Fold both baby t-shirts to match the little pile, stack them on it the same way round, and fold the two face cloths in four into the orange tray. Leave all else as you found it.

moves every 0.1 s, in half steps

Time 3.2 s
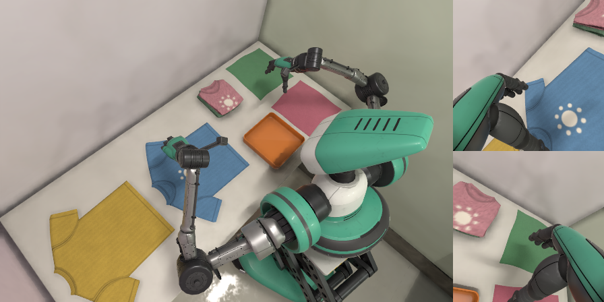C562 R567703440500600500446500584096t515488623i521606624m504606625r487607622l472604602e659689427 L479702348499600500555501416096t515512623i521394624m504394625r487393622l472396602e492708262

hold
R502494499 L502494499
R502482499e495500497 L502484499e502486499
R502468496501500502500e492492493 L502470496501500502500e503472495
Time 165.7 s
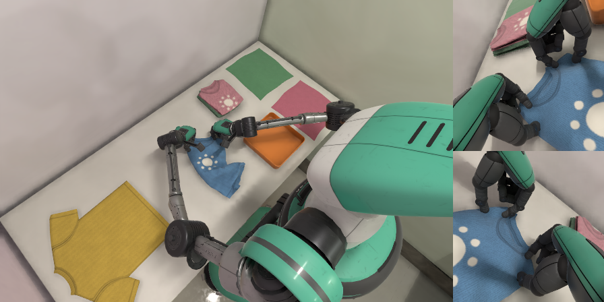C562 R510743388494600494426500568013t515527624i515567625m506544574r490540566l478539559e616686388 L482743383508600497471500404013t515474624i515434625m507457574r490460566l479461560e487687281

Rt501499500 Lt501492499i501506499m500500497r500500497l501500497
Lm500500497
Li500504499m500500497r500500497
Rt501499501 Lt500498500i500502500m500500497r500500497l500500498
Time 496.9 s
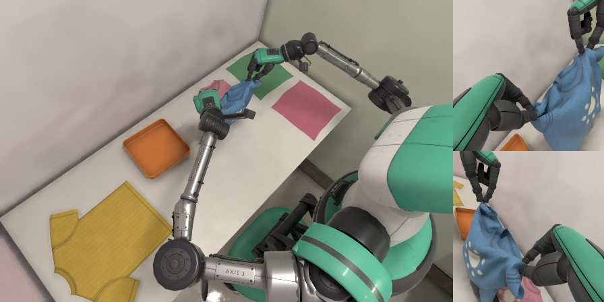C562 R537681418467594489406468508000t514539625i516555626m506545563r490543556l478542551e653666399 L503680384508593535526532409000t515456625i516443626m507455563r490457556l478458551e486651262

R524534476499500496500 L524536476
R522532474 L522534477497500500500
R522530474500500497500 L522534477496500499500
R524530476500500497500 L522532477
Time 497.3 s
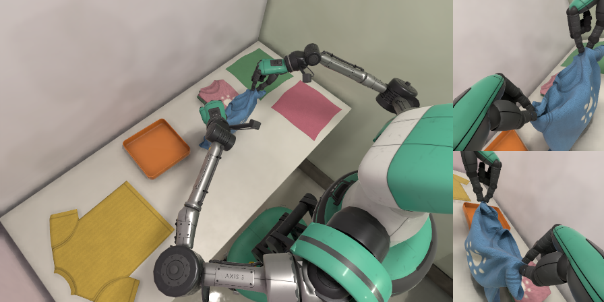C562 R542688413469594488405470508000t514539625i516555626m506545563r490543556l478542551e660665397 L508687379508594533526530408000t515456625i516443626m507455563r490457556l478458551e487654258

R525530474 L524532476i506531484
R525530474500498497500 L522530477499500499500
R525530471500498497500 L524532476
R525528471 L524532476497502500500
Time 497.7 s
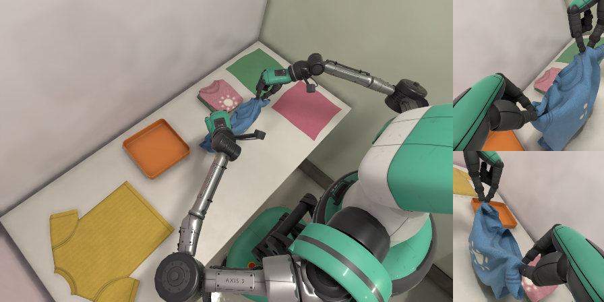C562 R547695408471595488404472508000t514539625i516555626m506545563r490543556l478542551e666664395 L512694374509594532526529408000t516456625i516443626m507455563r490457556l478458551e487657255

R526528473500500497500 L522532477497500500500
R525528474500500497500 L524530478497500500500
R525530474 L524530476497500500500
R526530473499500499500 L524532476
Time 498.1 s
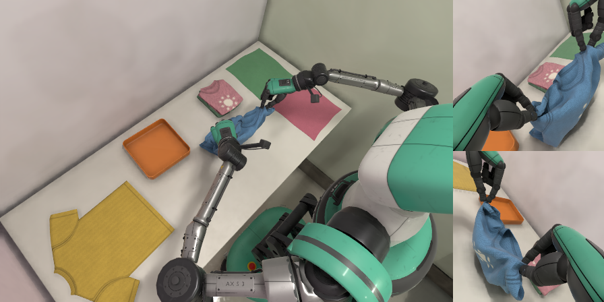C562 R552701403472595488404473508000t514539625i516554626m506545563r490543556l478542551e672660393 L517700370509595530526527407000t516456625i516443626m507455563r490457556l478458551e488660252

R526530473499500496500 L522532477499500499500e503508489
R524530473 L522530477497500497500
R524530473 L522528477
R524530476500500497500 L524530476497500500500
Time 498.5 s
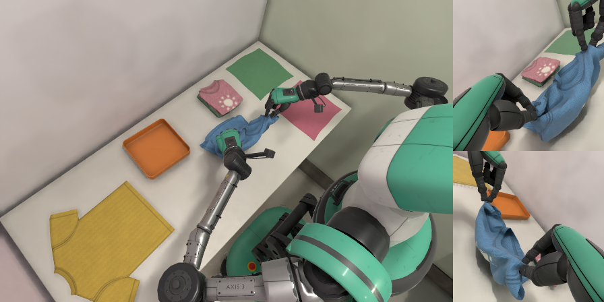C562 R558707397474596488404475508000t514539625i516554626m506545563r490543556l478542551e677655392 L522707365510595529526526407000t516456625i516443626m507455563r490457556l478458551e489662250

R525530474 L524532476497500500500
R525530474 L522530477497500500500
R525530474500500497500 L522530477
R525530474 L522530477497500500500
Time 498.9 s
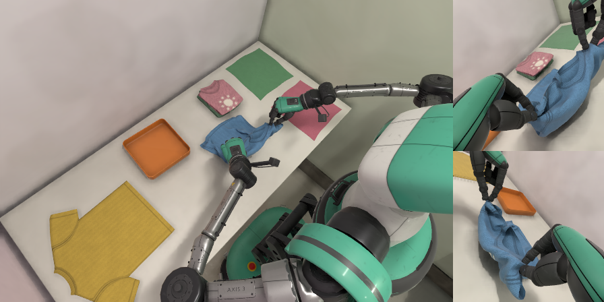C562 R563713392475596488403476508000t514539625i516554626m506545563r490543556l478542551e680651391 L527713360510596528526524407000t516456625i516443626m507455563r490457556l478458551e490666247

R525530474500498497500 L522530477i506531484
R525530474 L522530477497500500500
R524530473500500497500 L524530476
R524530473 L522530477499500499500
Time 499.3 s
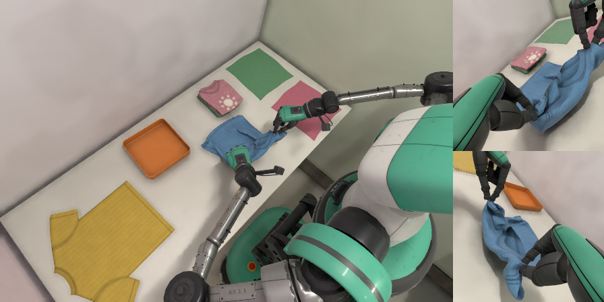C562 R568719387477596488403478508000t514539625i516554626m506545563r490543556l478542551e681647390 L531719356510596526526523406000t516456625i516443626m507455563r490457556l478458551e492669245

R525530474500500497500 L522530477499500499500
R526530473 L525530477
R525530474 L525530477497500500500
R525530471499500499500 L524528476
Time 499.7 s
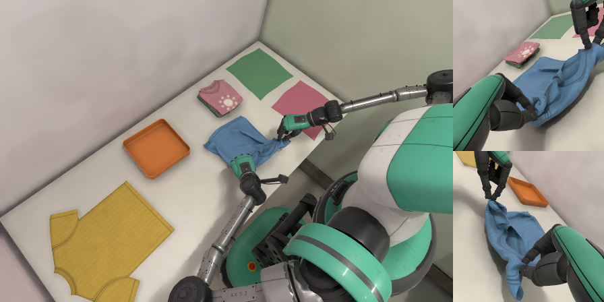C562 R573725382478597488403479508000t514539625i516554626m506545563r490543556l478542551e683645389 L536726351511596525527521406000t516456625i516443626m507455563r490457556l478458551e494673243

R525530471 L524528476e507508490
R526528473 L524528476
R526528473 L524528476
R528530471501498499500 L524530476
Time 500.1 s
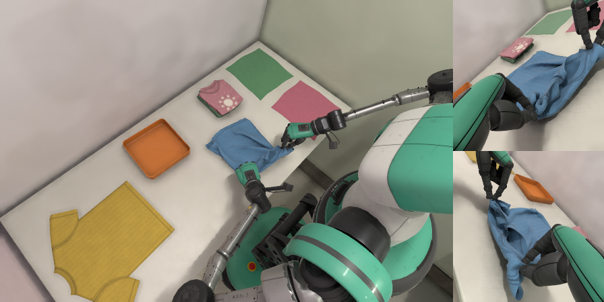C562 R579731376478597487403479509000t514539625i516554626m506545563r490543556l478542551e683644389 L541731346511596524527521406000t516456625i516443626m507455563r490457556l478458551e496675241

R525528474 L522528477
R522524477 L519524480
R519518480 L517518483
R514512486 L512512487
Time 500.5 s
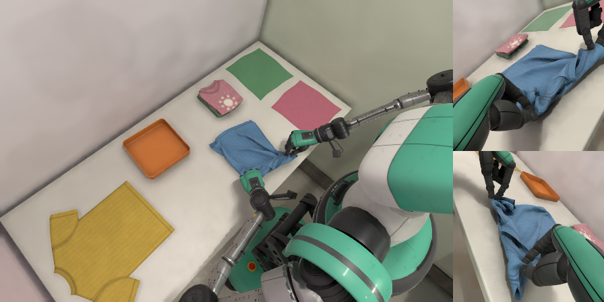C562 R583736372478597488403479508000t514539625i516554626m506545563r490543556l478542551e684644389 L545737342511596524527521406000t516456625i516443626m507455563r490457556l478458551e499678238

R508506491499500499500 L507508493
R503502497
hold
hold
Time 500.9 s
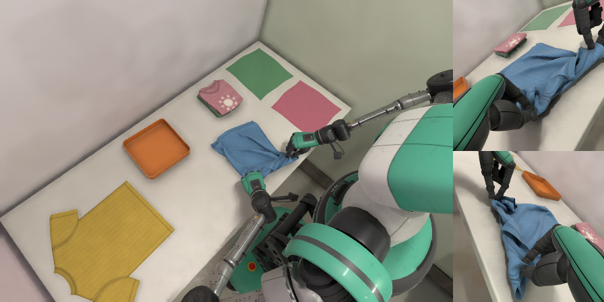C562 R584737371479597487402480508000t514539625i516554626m506545563r490543556l478542551e684644389 L546738341511596524527521406000t516456625i516443626m507455563r490457556l478458551e499678238

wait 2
Rt505533484i507468483 Lt503467484
Rt504523490i505478489m500500502r500499502l500499501 Lt502478490i504522490m500500502r500501502l500501501
Rt502503497i501499498m500500504r500499504l501499503 Lt500500497i501503497m500501504r500502506l501502505
Rt501488499i498515500m500499509r500496507l501498507 Lt499516499i499490499m500501509r500503507l500501506
Rt501486500i499513500m500499505r500498508l501499504 Lt499518499i498488500m500501506r500501507l501502507
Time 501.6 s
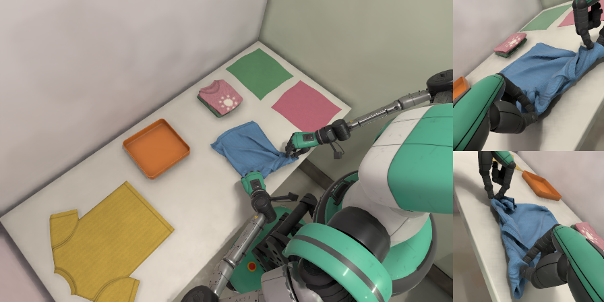C562 R584737371479597487402480508000t515538624i516558625m506544567r490541560l478541554e684644389 L546738341511596524527521406000t516459624i517443624m507456567r490459561l479460555e499678238

Rt501484500i499513499m500500503 Lt499519500i498487501
Rt500493500i500504499m500500502l500500502 Lt500508500i499495501m499500502r500499503
Rt500499500 Lt500502500r500500502l500500501
Rt500503500i500501500m500499504r500500501l500499503 Li500501500m500500502
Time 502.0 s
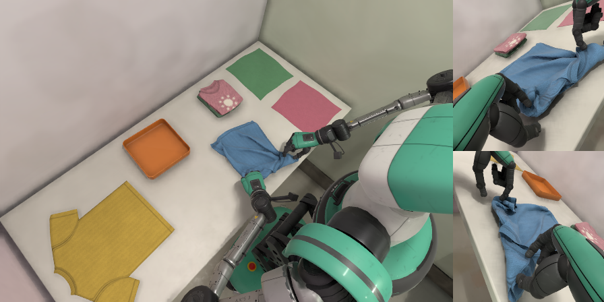C562 R584737371479597487402480508017t515525624i515569625m507544572r490540566l478540558e684644389 L546738341511596524527521406016t515475624i515431626m506457572r490460566l479461559e499678238

Rt500508499i500496499m500500502r500500499l500499501 Lm500500502
Rt501512498i501491499m500500498r500500497l501500498 Lt500499500m500500502
Rt501515496i502487497m500500497 Lm500500502
Rt501510498m500500497r500500497
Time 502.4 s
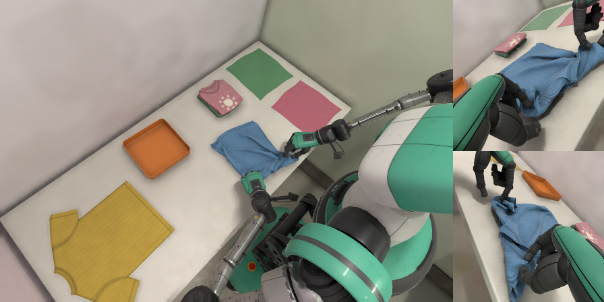C562 R584737371479597487402480508000t516538621i517559623m507543571r490540563l479540557e684644389 L546738341511596524527521406015t515474624i515432625m506457574r490460566l479461559e499678238

Rt500504499i500497499m500500497r500500497l501500498
Rt499498501i499502501m500500497l500500498
R507498501t499495502i499504502m500500497r500500497l500500498 L497498492499502499500
R514496503500500497500i499504502m500500497r500501498l500501498 L495498482
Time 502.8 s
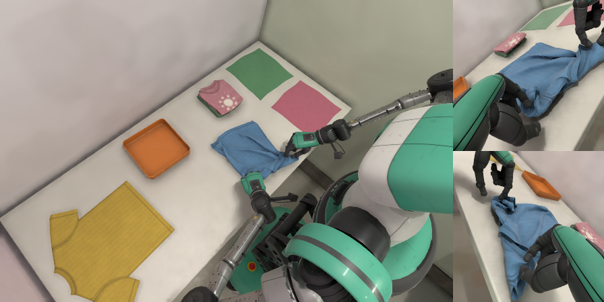C562 R585737371479597487402480508000t515537623i516560624m507544567r490540560l479540555e684643389 L546737340512596524526520406015t515474624i515432625m506457574r490460566l479461559e499678237

R523492505i499503501m500500499l500501499 L491496475496500499500
R526490508500500494500t500498501m500500501r500501501l500500501 L487494473494500497500
R524482518t500490501i499506501m500500505r500500504l500499503 L480486478493500499500
R523478525501502493500l500499503 L477480483494500500500
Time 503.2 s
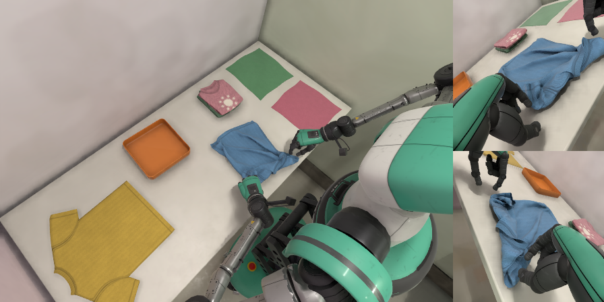C562 R590734374482598488402483508009t515531624i515565625m507543569r490541562l478540556e684636389 L543736335513597520526516405015t515474624i515432625m506457574r490460566l479461559e498674233

R520472531503502494500 L474470489493500502500
R519470532503502494500m499500502r500500502l500500502 L472466492
R515466534501504496500m499500502r500500502 L470462499496500501500
R512466534501504496500m500500502 L470462502493500502500
